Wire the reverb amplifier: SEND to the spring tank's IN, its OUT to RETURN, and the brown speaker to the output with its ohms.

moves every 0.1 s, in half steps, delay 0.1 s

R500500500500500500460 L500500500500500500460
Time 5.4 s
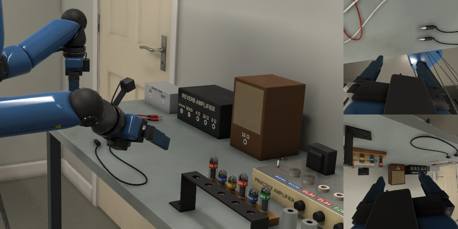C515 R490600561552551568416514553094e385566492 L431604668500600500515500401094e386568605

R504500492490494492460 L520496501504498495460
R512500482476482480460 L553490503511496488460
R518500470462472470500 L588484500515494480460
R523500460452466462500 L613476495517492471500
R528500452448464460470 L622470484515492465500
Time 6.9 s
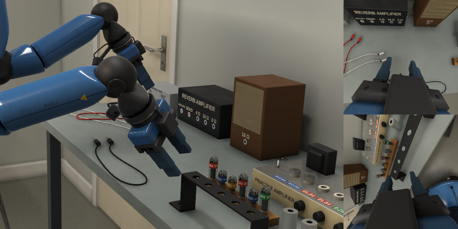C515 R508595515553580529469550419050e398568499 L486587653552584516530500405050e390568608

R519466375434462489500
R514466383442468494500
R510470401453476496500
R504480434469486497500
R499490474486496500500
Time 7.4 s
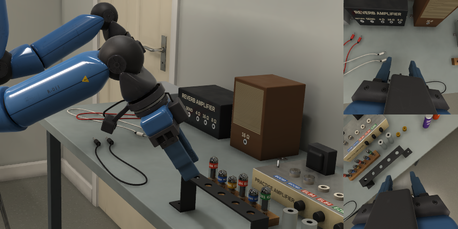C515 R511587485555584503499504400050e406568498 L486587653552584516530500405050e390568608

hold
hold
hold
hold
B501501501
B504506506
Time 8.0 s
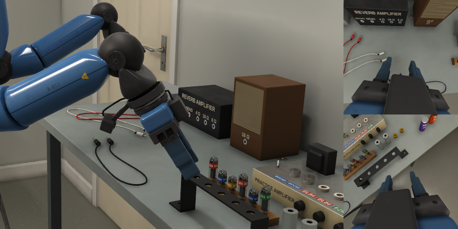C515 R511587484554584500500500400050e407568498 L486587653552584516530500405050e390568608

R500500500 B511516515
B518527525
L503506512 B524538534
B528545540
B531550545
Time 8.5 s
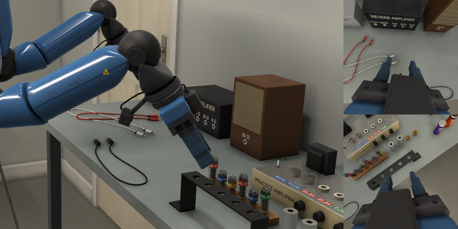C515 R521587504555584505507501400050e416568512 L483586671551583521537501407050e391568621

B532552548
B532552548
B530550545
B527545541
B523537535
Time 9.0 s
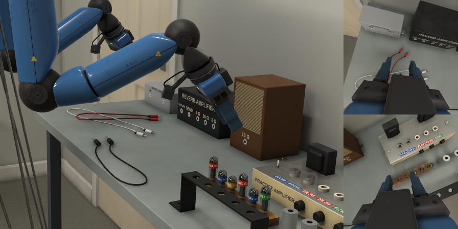C515 R538587564553584513524500403050e433568552 L472587721547584529553500415050e390568654

B519529528
B513519519
B506508508
hold
hold
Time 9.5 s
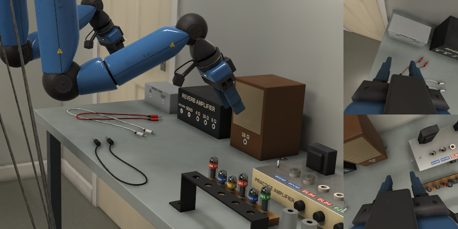C515 R543587595551584517533499406050e439568572 L462587746544584532560499420050e387568670

hold
hold
hold
hold
hold
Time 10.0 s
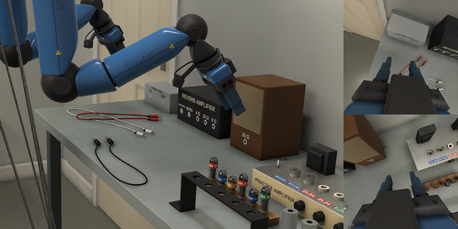C515 R543587593551584518533500406050e439568572 L462587743544584533560500420050e387568669

hold
hold
E499500
E486500
E459500
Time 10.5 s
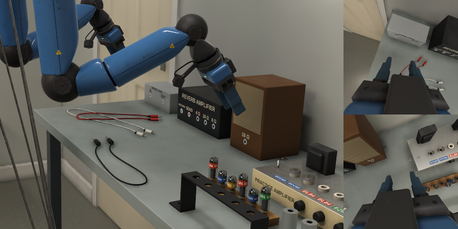C515 R543587593551584518533500406050e439568572 L462586744544584533560500420050e387568670

E425500
E398500
E387500
E396500
E423500
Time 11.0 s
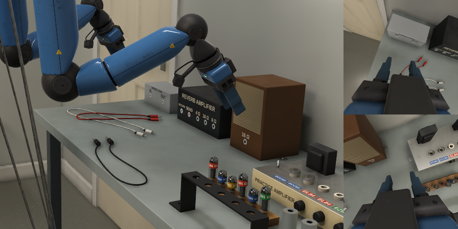C515 R543587593551584518533500406050e439568572 L462587744544584533560500420050e387568670

hold
hold
hold
hold
hold
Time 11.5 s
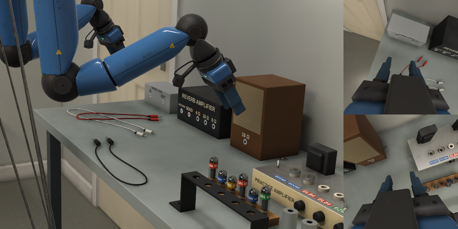C515 R543587593551584518533500406050e439568572 L462587744544584533560500420050e387568670

hold
hold
L513514470498512503482
L529528435498528506500
L541536403500546507500
L548540386501562508500
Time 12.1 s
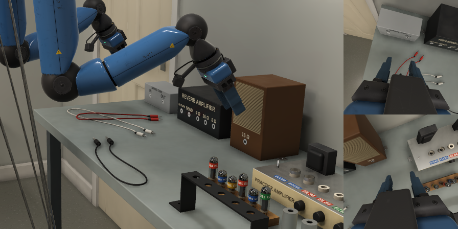C515 R543587593551584518533500406050e439568572 L466591734545585526548501412050e386568668

L549540379502572507500
L546538382504578505500
L544540385503580502500
L543544387503580500500
L543552387500578500500
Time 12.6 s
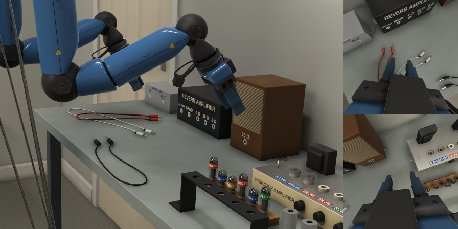C515 R543587593551584518533500406050e439568572 L479602702548588495480506402032e383568666

L538558393499572502500
L531560416495554506500
L522558444493534510500
L511534473495516506500
L503510492
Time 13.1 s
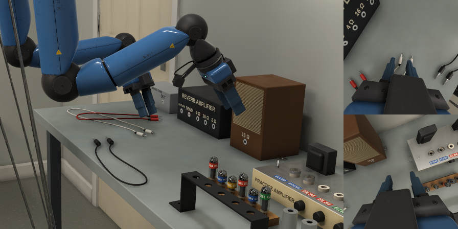C515 R543587593551584518533500406050e439568572 L487618680535589471435501424032e391568669

hold
L497498500500500500500
L500500500
L503514500
L503528500500502500500
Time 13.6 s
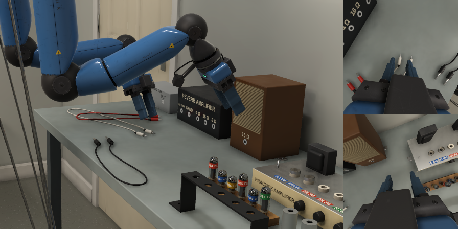C515 R542587593551584518533500406050e439568572 L487619679535589471435500424032e392568669

L500540500
L500544500
L500534500
L500520500500500500468
L499510502
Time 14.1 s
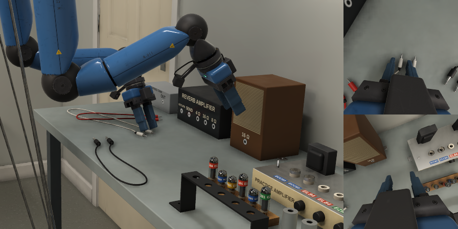C515 R543587593551584518533500406050e439568572 L488629679534589470434500425032e393568670

hold
L500500500
hold
hold
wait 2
L502476501500496500500
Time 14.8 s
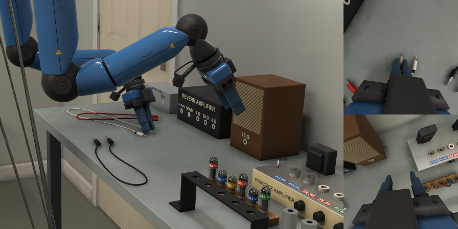C515 R543587593551584518533500406050e439568572 L487629679534589470434500425009e393568670

L505450506500488500500
L512436517499470502500
L522436527499452502500
L527446531500444500500
L527460533501442498500
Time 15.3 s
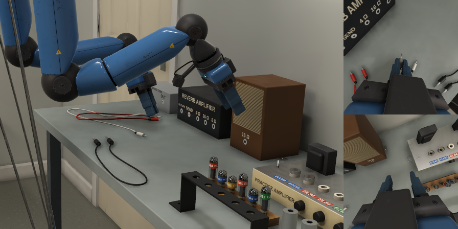C515 R543587593551584518533500406050e439568572 L491615684540589480457500410009e392568669

L527470533500442500500
L527476533500442500500
L529480535500442500500
L529484537500442500500
L535486539500442500500
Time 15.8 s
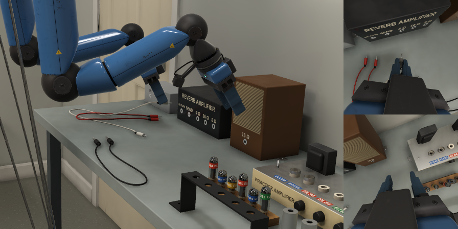C515 R543587593551584518533500406050e439568572 L499608693545589505511500401009e395568670

L539490542500444500500
L541494539500458500500
L539498532500474500500
L524500518500488500500
hold
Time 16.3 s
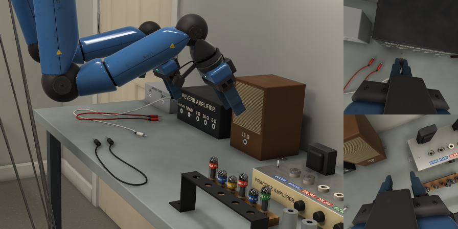C515 R543587593551584518533500406050e439568572 L509607703540589521548500412009e408565672

hold
hold
hold
L498516499
L498536499
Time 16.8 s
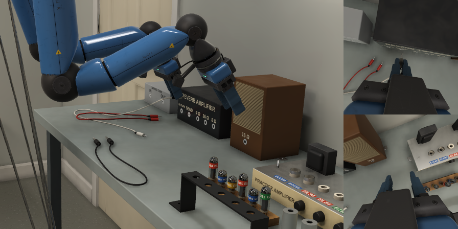C515 R542587593551584518533500406050e439568572 L510607703540589522548500412009e409565672

L498552499
L500558500
L508550503
L514534508
L516516509
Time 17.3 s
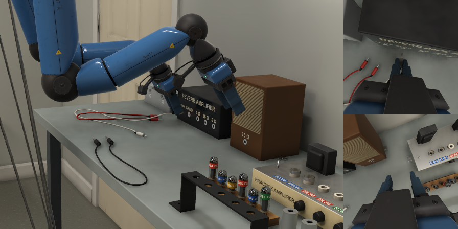C515 R542587593551584518533500406050e439568572 L511620704540589521548500412009e409565672

L512504507
L512498507
L512500507
L516500509
L519498512
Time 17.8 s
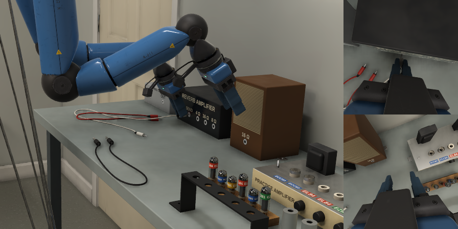C515 R543587593551584518533500406050e439568572 L514622706539589521548500412009e413563674

L525496514
L526494515
hold
L520494513
hold
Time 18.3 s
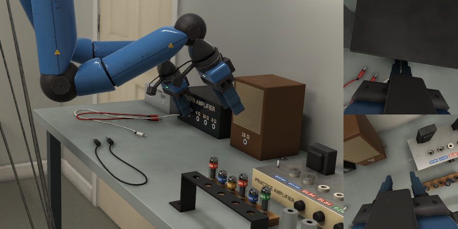C515 R542586593552584518533500406050e439568572 L517622707538590520548500412009e418561675

hold
L506498505
L498500499504500495518
L497500498
hold
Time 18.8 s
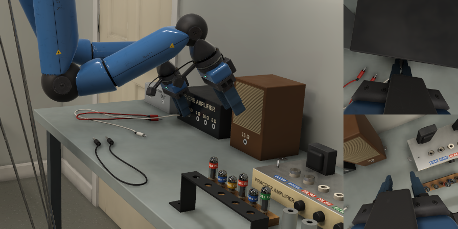C515 R543587593551584518533500406050e439568572 L517622707539590521548500412009e417562675

hold
hold
hold
hold
hold
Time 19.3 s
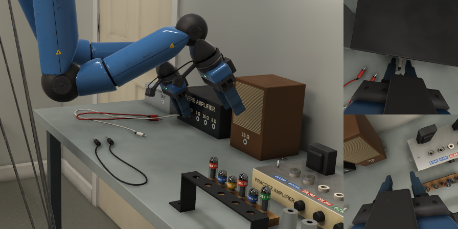C515 R542587593551584518533500406050e439568572 L516622707539589522548500412027e416562674

hold
hold
L480478487500502500505
L459456471500508500500
L440450450500532500500
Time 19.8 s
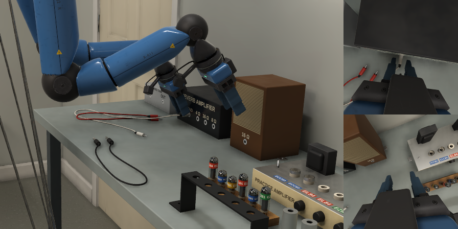C515 R543587593551584518533500406050e439568572 L513619705540589521547500412027e414563674

L428454436500554500500
L431468433500566500500
L438480436500574500500
L446492439498576499500
L447502440498574499500
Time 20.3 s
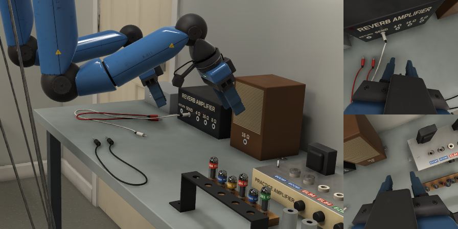C515 R542587593551584518533500406050e439568572 L496609688545589497493500400032e394568669

L445514441500574500500
L446524442500572500500
L455534451500554500500
L465540463500534500500
L482528481500516500500
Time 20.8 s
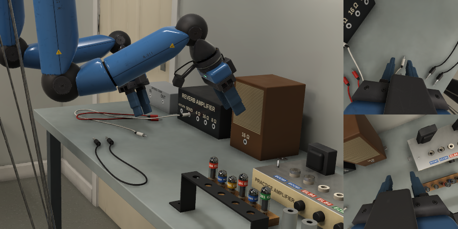C515 R543587593551584518533500406050e439568572 L482616673536589472438500422032e385568667

L494510495
hold
hold
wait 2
L500498503
hold
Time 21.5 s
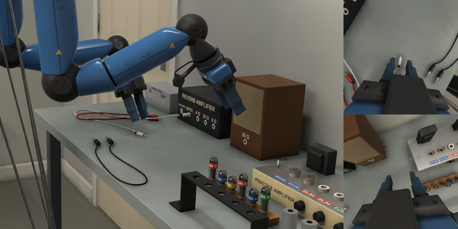C515 R543587593551584518533500406050e439568572 L481618672535589470434500425032e384568666

hold
hold
L498514499
L500530497
L501542498
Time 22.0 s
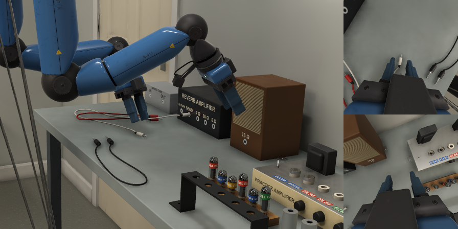C515 R543587593551584518533500406050e439568572 L481620672534589470434500425032e384568666

L500544500
L500534500
L500520500500500500468
L500510500
hold
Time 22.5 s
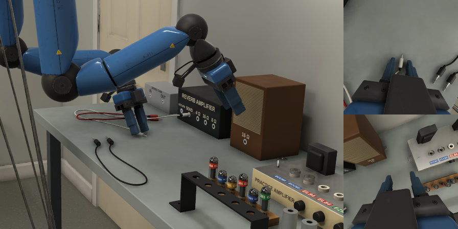C515 R543587593551584518533500406050e439568572 L481629672534589470434500425032e384568667

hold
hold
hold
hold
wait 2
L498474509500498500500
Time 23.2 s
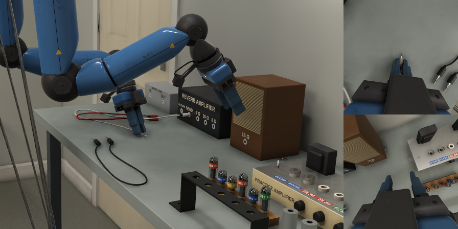C515 R543587593551584518533500406050e439568572 L481629672534589470434500425009e384568667

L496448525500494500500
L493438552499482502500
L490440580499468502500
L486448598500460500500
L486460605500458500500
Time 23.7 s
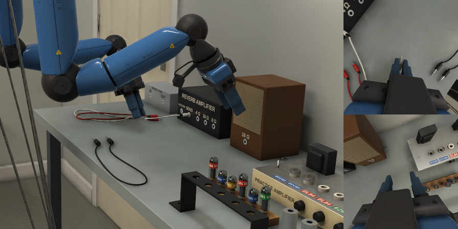C515 R543587593551584518533500406050e439568572 L479617683538589475445499416011e384568666

L488470609502456501500
L487476613502454501500
L487482613502454501500
L489486614500454500500
L488488616500454500500
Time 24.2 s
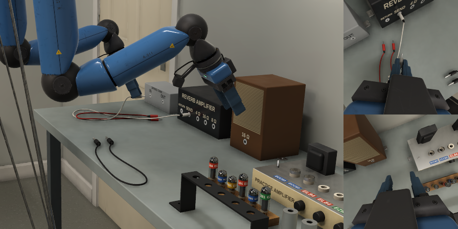C515 R543587593551584518533500406050e439568572 L476609713545589492484499401009e387568669

L488490616502454501500
L490494616502454501500
L493496615502456501500
L496496615502458501500
L501498608502460501500
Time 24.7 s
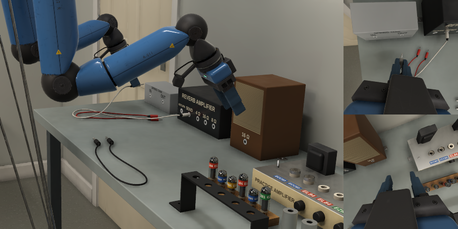C515 R543587593551584518533500406050e439568572 L473606745543589512527499404009e395567679

L511502588501472498500
L516502562501484498500
L511502531
L504500508
hold
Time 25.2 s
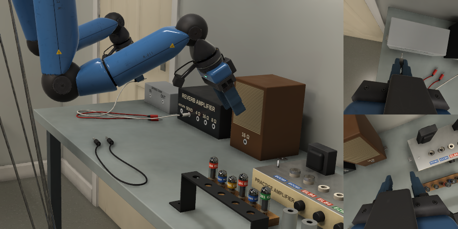C515 R543587593551584518533500406050e439568572 L475607766540589521548499412009e403563691

hold
hold
hold
L500518500498500503500
L500538500498500506500
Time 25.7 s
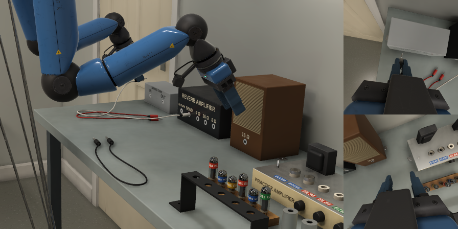C515 R543587593551584518533500406050e439568572 L475607766540589521548500412009e403563691

L500552500495500514500
L500558500490500520500
L508550503491500516500
L514536508494500511500
L514518508
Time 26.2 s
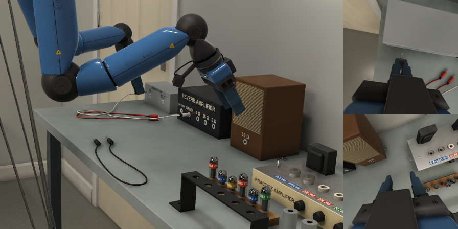C515 R543587593551584518533500406050e439568572 L476620766529594516548500412009e408560696

L512504507
L512498507
L512498507
L512500507
L512500507
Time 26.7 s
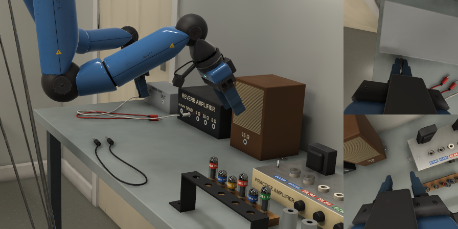C515 R542587593551584518533500406050e439568572 L480622768527595515548500412009e412557699

L512500507
hold
hold
L514498508
L519498512
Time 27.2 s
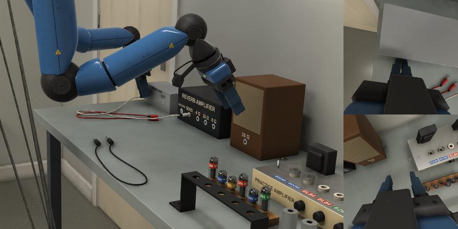C515 R542587593551584518533500406050e439568572 L481623769526596514548500412009e414556701

L526496515
L530496517
hold
hold
L519496512
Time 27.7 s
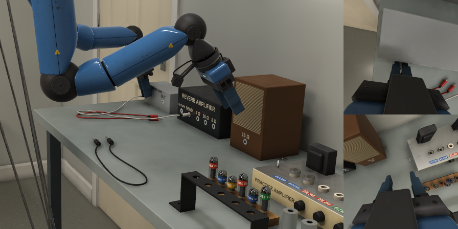C515 R542586593552584518533500406050e439568572 L482622770525596513548500412009e416554703

hold
L517496510
L508498506
L500500500504500495518
L498500499
hold
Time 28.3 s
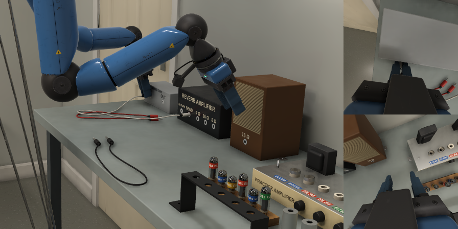C515 R543587593551584518533500406050e439568572 L482623770526596514548500412009e415556702

hold
hold
hold
hold
hold
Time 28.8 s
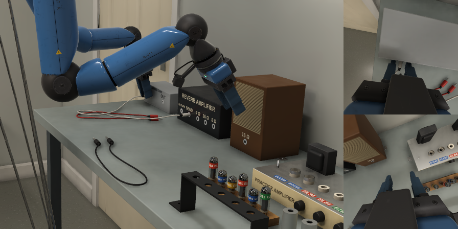C515 R543587593551584518533500406050e439568572 L482623770527595515548500412027e414556701

hold
hold
hold
hold
L498500499
hold
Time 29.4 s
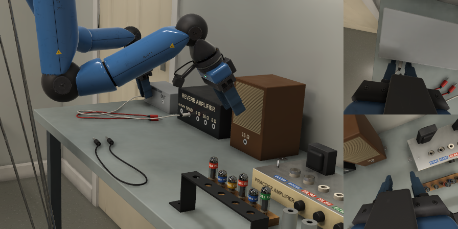C515 R543587593551584518533500406050e439568572 L482623769527595515548500412027e414556701

hold
hold
L491476486500500500505
L484454468500504497500
L490446437502514494500
L502448408506524489500
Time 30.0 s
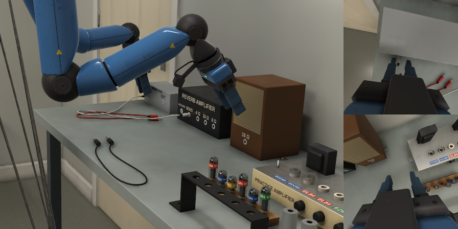C515 R543587593551584518533500406050e439568572 L480618766528595515547500412027e411559697

L518464390506532485500
L530484385505538484500
L537506385503538482500
L538524393500534483500
L530538420500524487500
